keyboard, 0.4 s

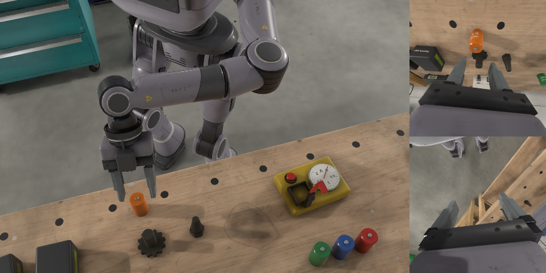R -218 449 735, 0 100 0, 87 0 -50, 94. L -165 707 371, 6 90 -43, 100 -2 10, 52. Camera 814, -3 82 58, 100 4 0

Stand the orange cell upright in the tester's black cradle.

L> a9 f6 s1
